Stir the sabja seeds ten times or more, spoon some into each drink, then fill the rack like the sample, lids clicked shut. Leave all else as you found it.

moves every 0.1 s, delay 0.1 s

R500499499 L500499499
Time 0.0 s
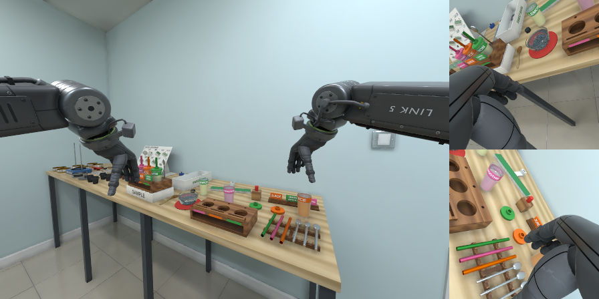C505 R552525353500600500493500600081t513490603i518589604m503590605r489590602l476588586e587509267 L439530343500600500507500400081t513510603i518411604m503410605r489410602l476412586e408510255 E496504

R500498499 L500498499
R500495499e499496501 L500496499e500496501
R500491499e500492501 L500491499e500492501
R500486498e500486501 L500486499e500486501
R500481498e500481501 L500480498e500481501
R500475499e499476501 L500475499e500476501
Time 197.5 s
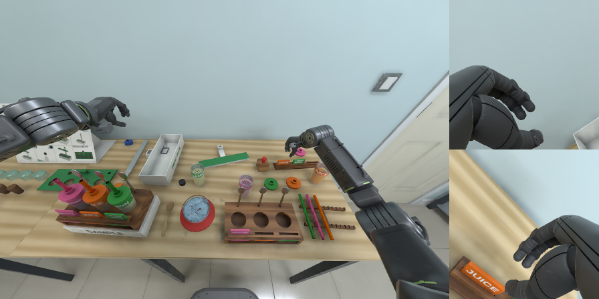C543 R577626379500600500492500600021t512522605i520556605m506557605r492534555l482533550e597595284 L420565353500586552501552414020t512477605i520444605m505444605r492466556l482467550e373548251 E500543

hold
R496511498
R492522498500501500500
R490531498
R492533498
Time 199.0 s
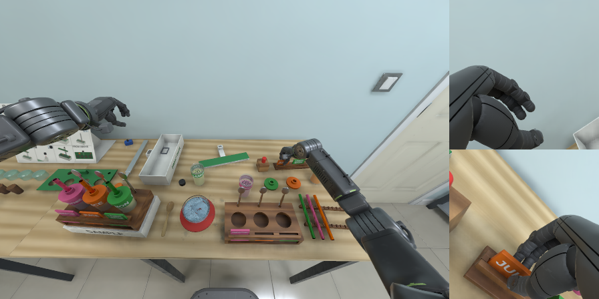C543 R574642379500600500492500600011t513528605i520551605m506552605r492534555l482533550e593600283 L420565353500586552501552414020t512477605i520444605m505444605r492466556l482467550e373548251 E500543

Rt500505500i500495500m500495500
Rt500505500i500495500m500495500
Rt500503500i500494500m500495500
Rt500504498i500498499m499499499
Rt501510496i499497498m499498498r500500499l500500499
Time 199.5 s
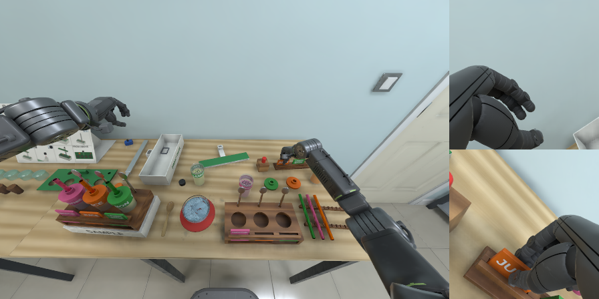C543 R574641379500600500492500600002t512531606i520546607m506546606r492534555l482533550e593600283 L420565353500586552501552414020t512477605i520444605m505444605r492466556l482467550e374548251 E500543

Rt501513495i499496497m499497497r500500497l501500498
hold
Rt501511496i499496497r500500498l501500498
Rt501510497m500496499r500500498l500500498
Rr500500498l500500498
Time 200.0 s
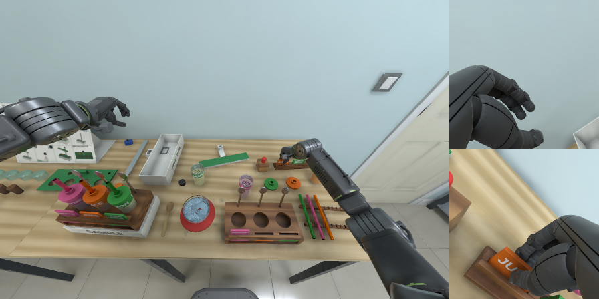C543 R574642379500600500492500600001t512533604i520546605m505547605r492534552l483533547e593600283 L420565353500586552501552414020t512477605i520444605m505444605r492466556l482467550e373548251 E500543

hold
Rr500500498l500501498
hold
hold
R501487499r500501498l500501498
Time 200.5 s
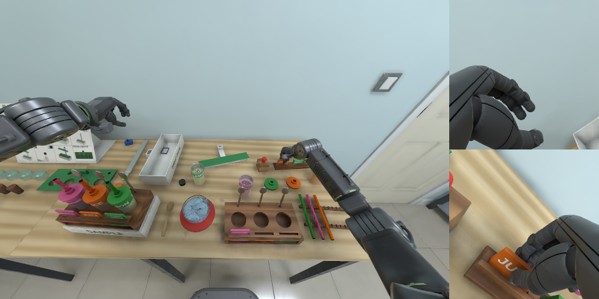C543 R574641379500600500492500600001t512533605i520546605m505547605r492534549l482534545e593600283 L420565353500586552501552414020t512477605i520444605m505444605r492466556l482467550e373548251 E500543

R501474498
R502459496503501500500
R503450493506502500500
R505443489510503499500r499501499
R506438487513503499500
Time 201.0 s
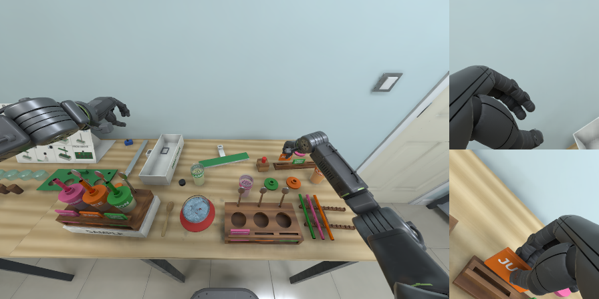C543 R575629378500600504494496600001t512533605i520546605m505547605r492535548l482535543e596598282 L420565353500586552501552414020t512477605i520444605m505444605r492466556l482467550e373548251 E500543

R506436486514503499500
R506435486514503499500
R506435485514503498500
R506436486514503498500
R505442487513503499500e514486495
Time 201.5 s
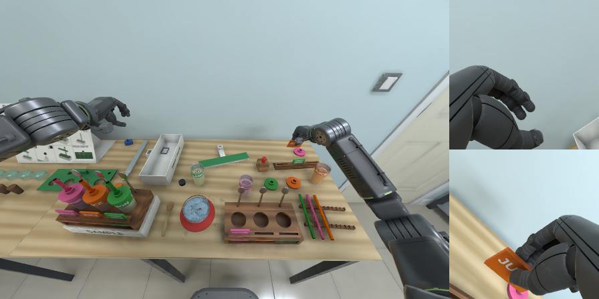C543 R577604374503597523498477597001t512533605i520546605m505547605r491535547l482535543e604595277 L420565353500586552501552414020t512477605i520444605m505444605r492466556l482467550e373548251 E500543

R504452489511503499500
R503468492
hold
hold
hold
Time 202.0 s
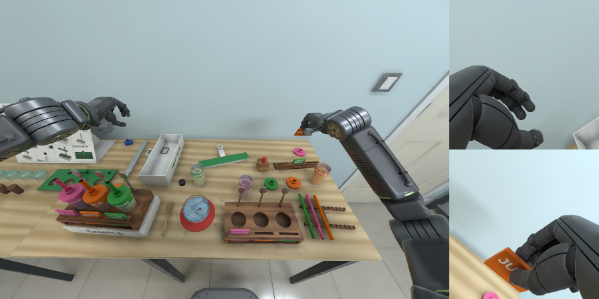C543 R579588371505594534500466594001t512533605i520546605m505547605r491535547l482535543e608590276 L420565353500586552501552414020t512477605i520444605m505444605r492466556l482467550e373548251 E500543

hold
hold
hold
hold
hold
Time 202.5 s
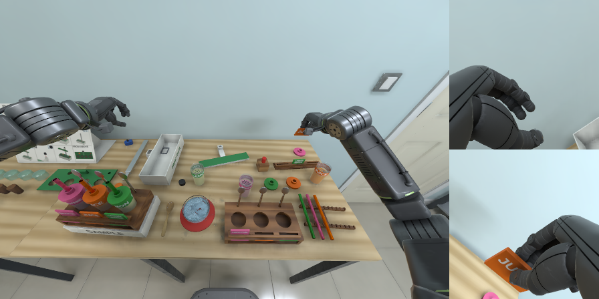C543 R579588371505594534500466594001t512533605i520546605m505547605r491535547l482535543e608590276 L420565353500586552501552414020t512477605i520444605m505444605r492466556l482467550e373548251 E500543

hold
B498501500
B492506500
B483512500
B473519500
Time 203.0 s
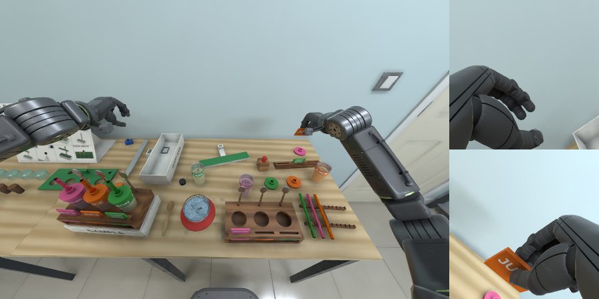C543 R578589371505594533501467594001t512533605i520546605m505547605r491535547l482535543e608590275 L420565353500586551501551414020t512477605i520444605m505444605r492466556l482467550e373548250 E500543

B464525501
B457530501
B452534501
B448538500
B444540500
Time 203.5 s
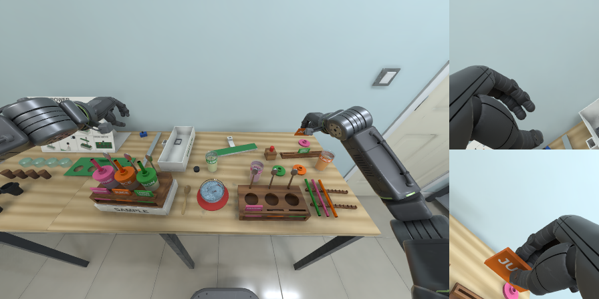C543 R578588371505594534500466594001t512533605i520546605m505547605r491535547l482535543e608590275 L420565353500586552501552414020t512477605i520444605m505444605r492466556l482467550e373548251 E500543

B442540500
Rt502509497i498494498m500495497r500501500 B443540501
B445539501
B448537501
B453533501
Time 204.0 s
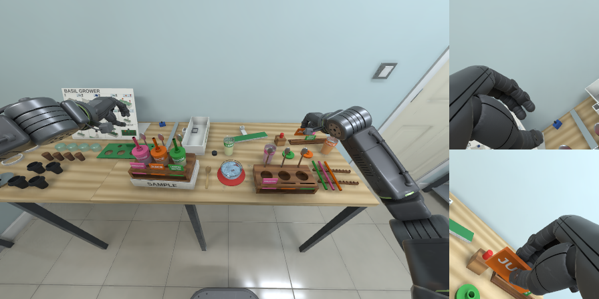C543 R579588371505594534500466594001t513533605i519546606m506546605r491536547l482535543e610590279 L420565353500586552501552414020t512477605i520444605m505444605r492466556l482467550e376548255 E500543

B460528500
Rt501509497m499497499 B468523500
B476517500
B485511500
hold
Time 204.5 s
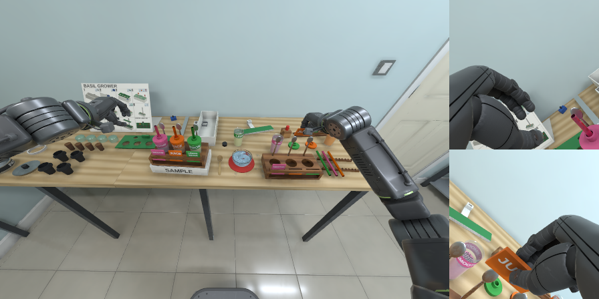C543 R579588372505594534500466594001t513533605i519546606m505546605r491536547l482535543e609590277 L420565354501586552501552414020t512477605i520444605m505444605r492466556l482467550e374548253 E500543

hold
hold
hold
hold
hold
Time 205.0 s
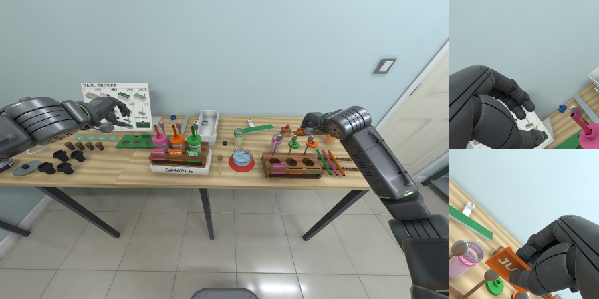C543 R578589371505594534500466594001t513533605i519546606m505546605r491536547l482535543e608590275 L420565353500586551501551414020t512477605i520444605m505444605r492466556l482467550e373548251 E500543

hold
hold
hold
hold
hold
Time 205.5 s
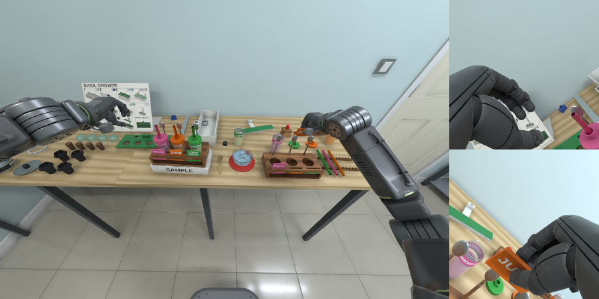C543 R579588371505594534500466594001t513533605i519546606m505546605r491536547l482535543e608590275 L420565353500586552501552414020t512477605i520444605m505444605r492466556l482467550e373548251 E500543

R500501498t500509497m500496498
R502512495
R504526492
R506540488
R507549485
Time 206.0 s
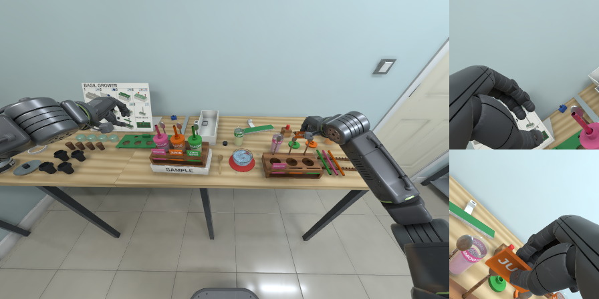C543 R579595369505594534500466594001t512533605i519546606m505546605r491536547l482535543e610593272 L420565353500586552501552414020t512477605i520444605m505444605r492466556l482467550e373548251 E500543

R508554484
R508555483
R507549485
R506540487
R504526491
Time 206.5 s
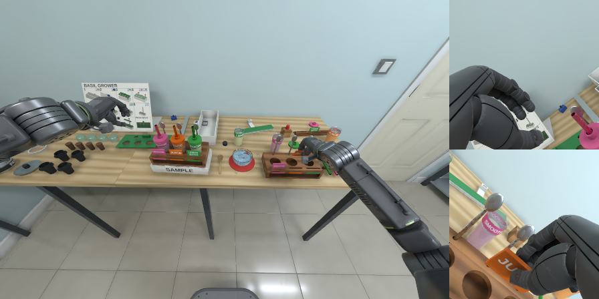C543 R582614364505594534500466594001t512533605i519546606m505546605r491536547l482535543e611598262 L420565353500586552501552414020t512477605i520444605m505444605r492466556l482467550e373548251 E500543

hold
hold
hold
hold
R499504497505501498500
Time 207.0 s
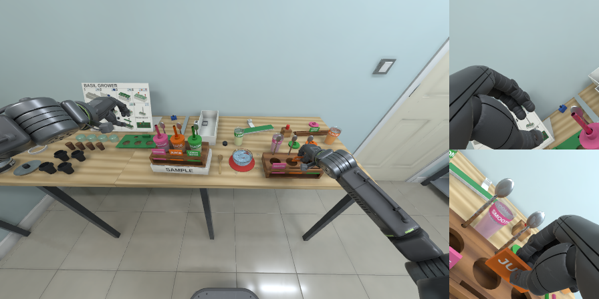C543 R583619363505594534500466594001t512533605i519546606m505546605r491536547l482535543e612600258 L420565353500586552501552414020t512477605i520444605m505444605r492466556l482467550e373548251 E500543

R499508495509502496500
R498512493512502494500
R498513493514503494500
R498514493514503494500
R498515493514503494500
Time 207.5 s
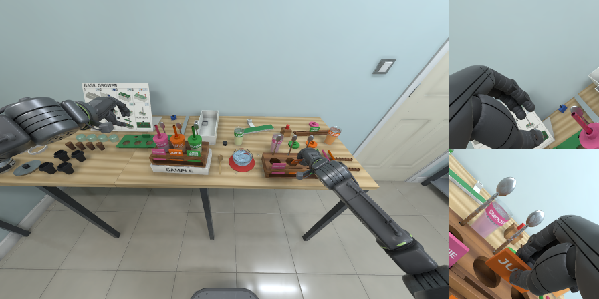C543 R582623361512587547500452588001t512533605i519546606m505546605r491536547l482535543e609606252 L420565353500586552501552414020t512477605i520444605m505444605r492466556l482467550e373548251 E500543

R498514493514503494500
R498513492513503494500
R499511492
R499510493505501497500
R500508494
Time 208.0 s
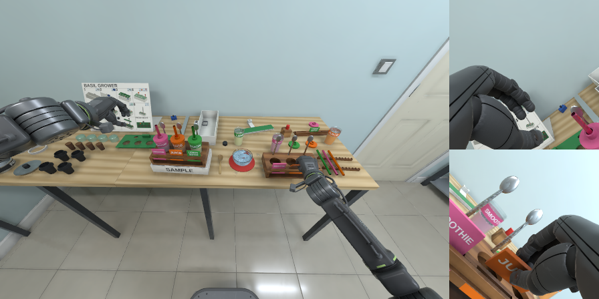C543 R582627360519579559500440580001t512533605i519546606m505546605r491536547l482535543e603614246 L420565353500586552501552414020t512477605i520444605m505444605r492466556l482467550e373548251 E500543

R500506495
R500504497497500500500
R500501500492500500500
R499499503486500500500e516482521
R499498505482500501500
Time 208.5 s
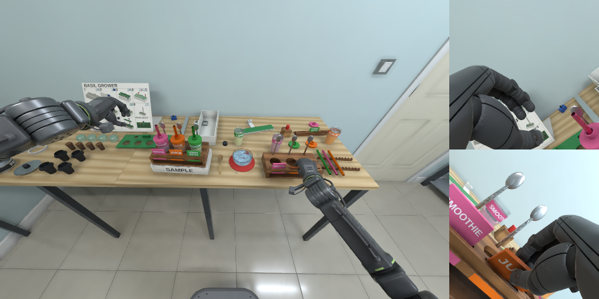C543 R582629359520580556499443582001t512533605i519546606m505546605r491536547l482535543e602615245 L420565354500586552501552414020t512477605i520444605m505444605r492466556l482467550e373548251 E500543

R498498506478499501500
R498497506476499502500
R498497507475499503500
R498497508475499504500
R499499509476499506500
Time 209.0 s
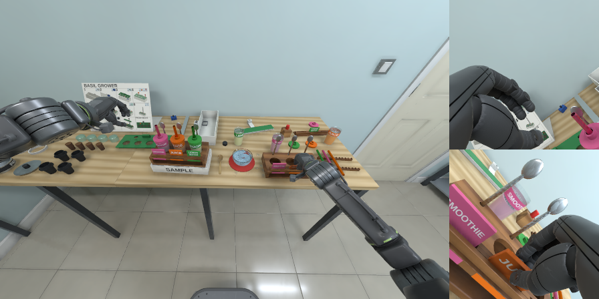C543 R581629361518594530500470595001t512533605i519546606m505546605r491536547l482535543e607606257 L420565354500586552501552414020t512477605i520444605m505444605r492466556l482467550e373548251 E500543

R500500509479498508500
R502501507484499510500
R503501505489499511500
R503501502
hold
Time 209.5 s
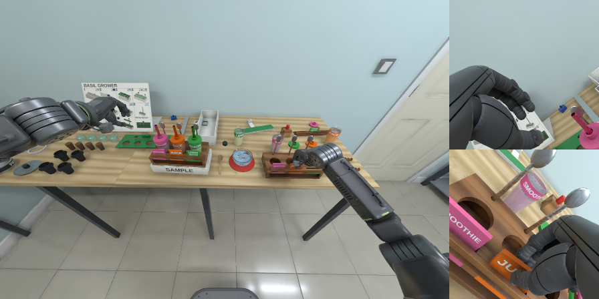C543 R581630363507600505500494600001t512533605i519546605m505546605r491536547l482535543e605602268 L420565353500586552501552414020t512477605i520444605m505444605r492466556l482467550e373548251 E500543

hold
hold
hold
R501501499
R502502499t501507498i500495498m500498499
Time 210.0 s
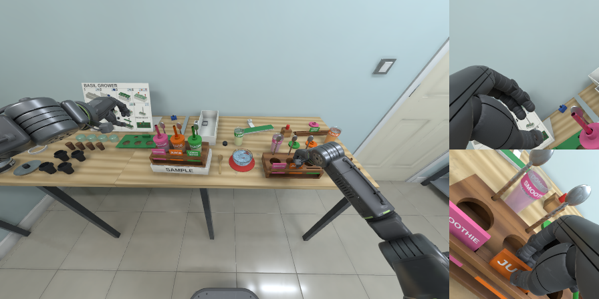C543 R582630363504600504500496600001t512533605i519546605m505546605r491536547l482535543e605601268 L420565353500586552501552414020t512477605i520444605m505444605r492466556l482467550e373548251 E500543

R502503498t500502500i500498500m500499500
Rt500499500i500501500m500501500
Rt500499500i499502500m500501500
R501499499t500499500i500502500m500502500
Rt500498500i500503500m500503500
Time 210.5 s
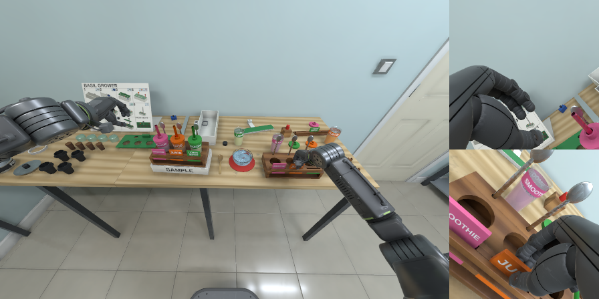C543 R582631363504600504500496600004t512531605i519548606m505548605r491536547l482535543e605601268 L420565353500586552501552414020t512477605i520444605m505444605r492466556l482467550e373548251 E500543

Rt500494500i500505500m500506500r500499501l500500501
Ri500505500m500504500r500500503l501498502
Rt501496499r500499503l500499504
Rm500501500r500499506l500499503
hold
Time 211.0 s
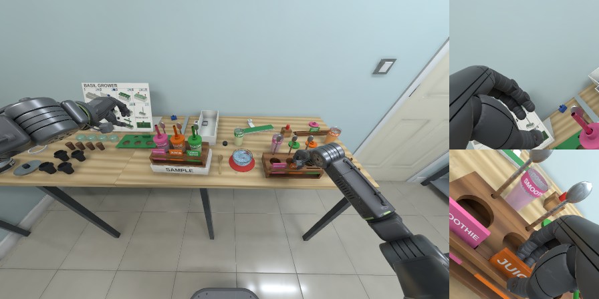C543 R582631363504600504500496600015t512525604i519553606m505553605r491535551l482533546e605601268 L420565353500586552501552414020t512477605i520444605m505444605r492466556l482467550e373548251 E500543

Rr500499504l500500501
Rr500500502l501500501
Rr500500501l501500501
Rl500500501
Rl500500501
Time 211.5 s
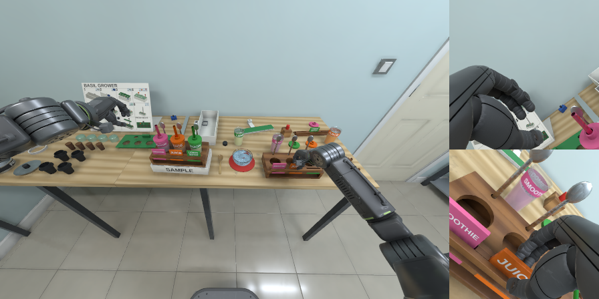C543 R582631363504600504500496600016t512525604i519554606m505554605r491534555l482533548e605601268 L420565353500586552501552414020t512477605i520444605m505444605r492466556l482467550e373548251 E500543

Rl500500501
Rl500500501
Rl500500501
hold
Rl501500501
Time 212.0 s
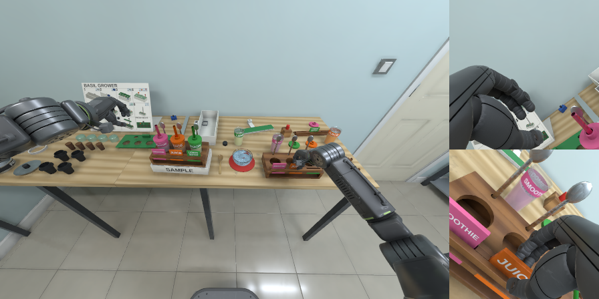C543 R582631363504600504500496600016t512525604i519554606m505554605r491534555l482533549e605601268 L420565353500586552501552414020t512477605i520444605m505444605r492466556l482467550e373548251 E500543

R500493499
R500482499
R500469501t500497500i501503499m500503500e507485509
R501459504500499501500e511475513
R502452510499498501500e514464519
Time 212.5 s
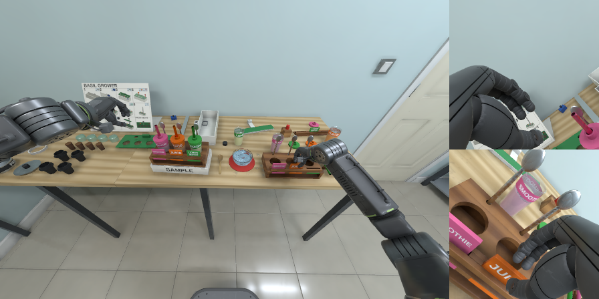C543 R582625363504600505500495600019t512523604i520555605m505555605r491534555l482533550e606600269 L420565353500586552501552414020t512477605i520444605m505444605r492466556l482467550e373548251 E500543

R504447517499497501500e512456525
R506445525498496502500e507451530
R509445530498496502500e501449534
R509449531497496503500e495454533
R508456528498496503500e493458529
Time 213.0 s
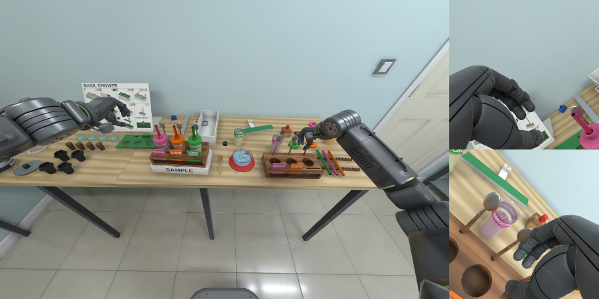C543 R584605372502600502496498600022t512522604i520556605m505556605r491534555l482533550e610583278 L420565353500586552501552414020t512477605i520444605m505444605r492466556l482467550e373548251 E500543

R506467521e492470522
R503480512500498501500
hold
hold
hold
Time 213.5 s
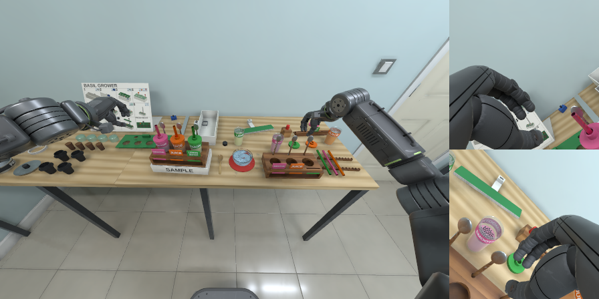C543 R586595379500600500492500600022t512522604i520556605m505556605r491534555l482533550e608572286 L420565353500586552501552414020t512477605i520444605m505444605r492466556l482467550e373548251 E500543

hold
B502498500
B507494500
B515487500
B523480500
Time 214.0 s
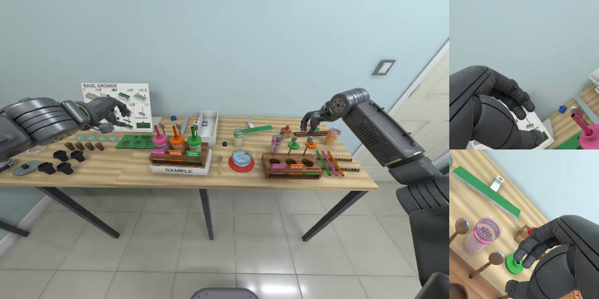C543 R586594379500600501492499600022t512522604i520556605m505556605r491534555l482533550e609572288 L420565354501585552501552415020t512477605i520444605m505444605r492466556l482467550e375548253 E500543

B531473500
B538468500
B543463500
R501499499 B547459500
B551456500
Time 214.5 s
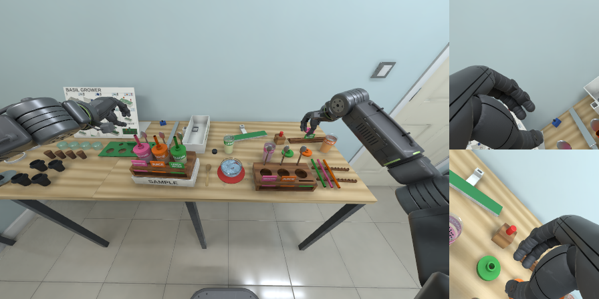C543 R586595379500600500492500600022t512522604i520556605m505556605r491534555l482533550e606572284 L420565354500586552501552414020t512477605i520444605m505444605r492466556l482467550e372548249 E500543

B554454500
B554453500
B553453500
B552455500
B549458501
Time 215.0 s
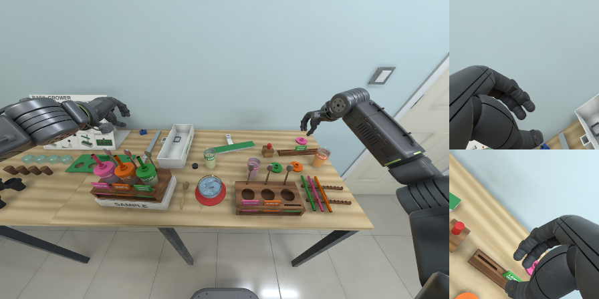C543 R585595379500600500492500600022t512522604i520556605m505556605r491534555l482533550e607572286 L420565353500586552501552414020t512477605i520444605m505444605r492466556l482467550e373548250 E500543

B545462501
B539466500
B533472500
B525478500
B518485500
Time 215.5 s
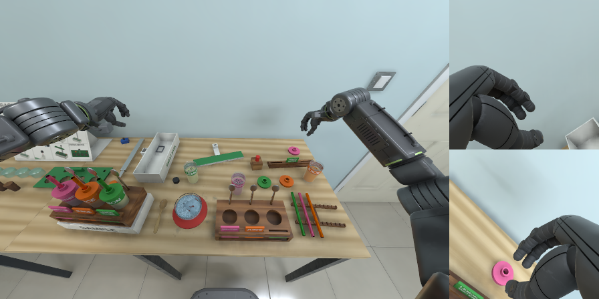C543 R585595378500600500492500600022t512522604i520556605m505556605r491534555l482533550e607572285 L420565353500586552501552414020t512477605i520444605m505444605r492466556l482467550e372548249 E500543

B510491500
hold
hold
hold
hold
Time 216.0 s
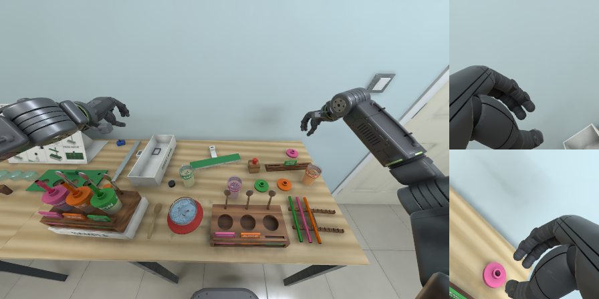C543 R586594379500600501492499600022t512522604i520556605m505556605r491534555l482533550e608572286 L420565353500586552501552414020t512477605i520444605m505444605r492466556l482467550e374548251 E500543

hold
hold
hold
hold
hold
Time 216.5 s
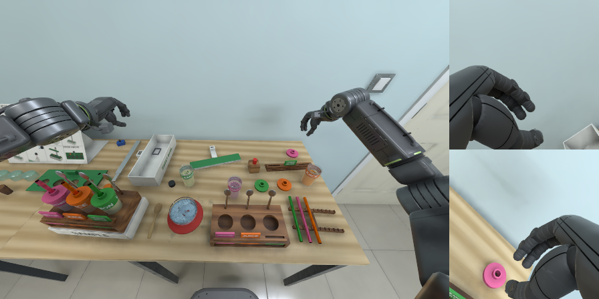C543 R586595379500600500492500600022t512522604i520556605m505556605r491534555l482533550e608572286 L420565353500586552501552414020t512477605i520444605m505444605r492466556l482467550e373548251 E500543

hold
hold
R501513499
R501527499
R501543498
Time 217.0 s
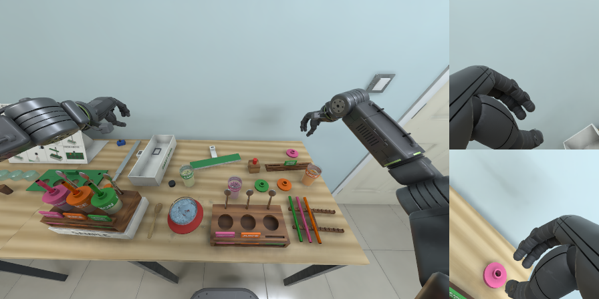C543 R586596379500600500492500600022t512522604i520556605m505556605r491534555l482533550e608572286 L420565353500586552501552414020t512477605i520444605m505444605r492466556l482467550e373548251 E500543

R501552498
R501557498
R501558499
R501552499
R501542498500500500500
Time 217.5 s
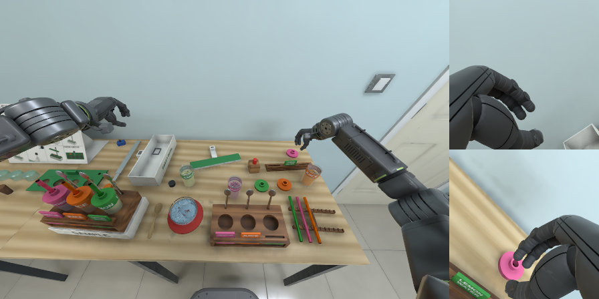C543 R586619379500600500492500600022t512522604i520557605m505556605r491534555l482533550e607582283 L420565353500586552501552414020t512477605i520444605m505444605r492466556l482467550e373548251 E500543

R501527498
hold
hold
hold
hold
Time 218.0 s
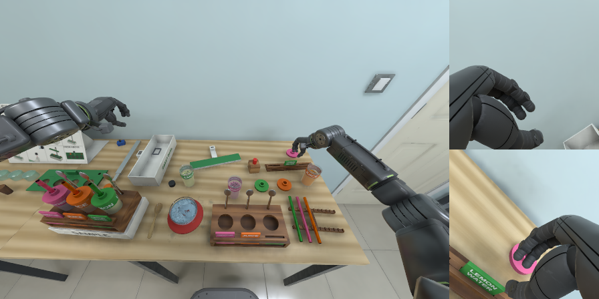C543 R586626379500600500492500600022t512522604i520557605m505556605r491534555l482533550e606584282 L420565353500586552501552414020t512477605i520444605m505444605r492466556l482467550e373548251 E500543

R495510498
R491521498500501500500
R489530497
R491532498
R494531498
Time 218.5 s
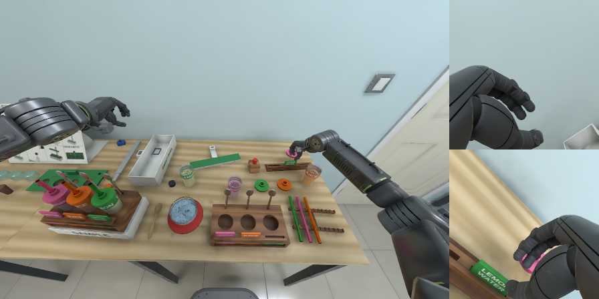C543 R584633378500600500493500600022t512522604i520557605m505556605r491534555l482533550e605586282 L420565353500586552501552414020t512477605i520444605m505444605r492466556l482467550e373548251 E500543

R498527498500500500500
R499518498
hold
hold
Rt500502500i500499500m500498500
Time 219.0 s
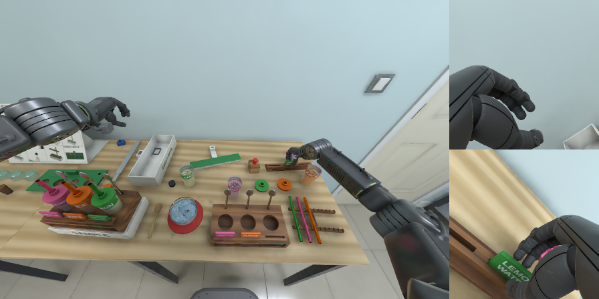C543 R583641378500600500493500600022t512522604i520557605m505556605r491534555l482533550e602590282 L420565353500586552501552414020t512477605i520444605m505444605r492466556l482467550e373548251 E500543

Rt500504500i500497500m500495500
hold
Rt500503500i500497500m500495500
Rt500503500i500497500m500495500
Ri500497500m500495500
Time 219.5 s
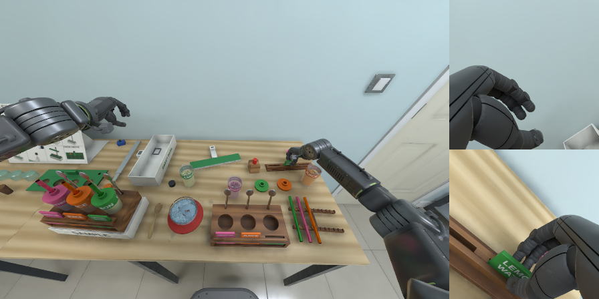C543 R583641378500600500493500600012t513527604i520553605m505550605r491534555l482533550e602590282 L420565353500586552501552414020t512477605i520444605m505444605r492466556l482467550e373548251 E500543

Rt500503500i500496500m500495500
Rt500503500m500495500
Rt500503500i500496500m500495500
Ri500496501m500498500
Rt500499500i500496500m500500499
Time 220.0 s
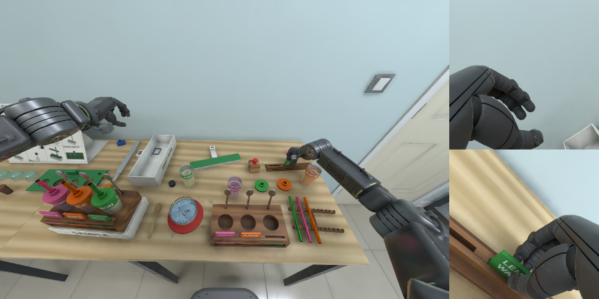C543 R583641378500600500493500600004t513529604i520548605m506544606r491534555l482533550e602590282 L420565353500586552501552414020t512477605i520444605m505444605r492466556l482467550e373548251 E500543

Ri499495500
Rt500504499i499498499m500496499
Rt501509497i499497498m499494498r500500498l500500498
Rt501511497m499494498
Rr500500498
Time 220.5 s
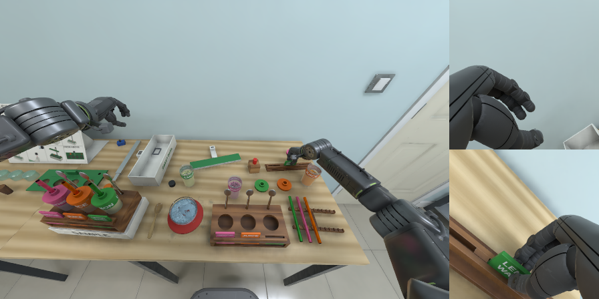C543 R583641378500600500493500600001t513530604i520544605m505543605r491534554l482533549e602590282 L420565353500586552501552414020t512477605i520444605m505444605r492466556l482467550e373548251 E500543

Rr500500498l501500498
Rt501508498r500500498
Rm500494497r500500498l501500498
hold
Rr500500498l500500498
